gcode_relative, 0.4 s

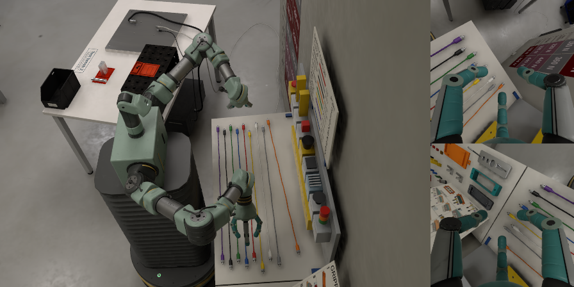R 441 -364 1017, 0 -55 -84, 0 84 -55, 60, tips 0 -38 147, 33 19 146, -33 19 146. L 439 358 1017, 0 55 -83, 0 83 55, 59, tips 0 38 146, 32 -19 146, -32 -19 146. Base. Camera 480 -1108 2553, -8 62 -78, 99 0 -11

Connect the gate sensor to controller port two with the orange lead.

T1 G91 G1 X-1.2 Y2.0 Z1.3 A0.0 B0.0 C0.0 S60.2
T2 G91 G1 X-1.2 Y2.1 Z-0.2 A0.0 B0.0 C0.0 S59.7
M100 (base) 12.5 -16.4 1.1
